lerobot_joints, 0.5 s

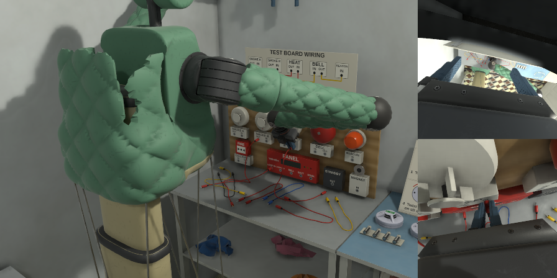R joints 70 35 -98 108 31 -72 87, 781 -65 184, 58 -1 -82, -1 -100 0, 11. L joints 126 18 -108 68 123 -97 47, 882 34 813, 0 0 -100, 0 -100 0, 110. Torso joints 921. Camera -862 -1030 921, 70 63 -34, 65 -76 -6
{"right_j1.pos": 69.9, "right_j2.pos": 35.4, "right_j3.pos": -98.1, "right_j4.pos": 108.3, "right_j5.pos": 30.6, "right_j6.pos": -72.1, "right_j7.pos": 87.4, "right_grip.pos": 10, "left_j1.pos": 125.7, "left_j2.pos": 17.9, "left_j3.pos": -108.4, "left_j4.pos": 68.5, "left_j5.pos": 123.0, "left_j6.pos": -96.8, "left_j7.pos": 47.1, "left_grip.pos": 100, "t1.pos": 921.2}

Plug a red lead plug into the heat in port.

{"right_j1.pos": 70.0, "right_j2.pos": 35.5, "right_j3.pos": -98.0, "right_j4.pos": 108.7, "right_j5.pos": 31.3, "right_j6.pos": -72.3, "right_j7.pos": 87.3, "right_grip.pos": 21, "left_j1.pos": 125.6, "left_j2.pos": 17.8, "left_j3.pos": -108.4, "left_j4.pos": 68.3, "left_j5.pos": 123.0, "left_j6.pos": -96.9, "left_j7.pos": 46.9, "left_grip.pos": 100, "t1.pos": 921.3}
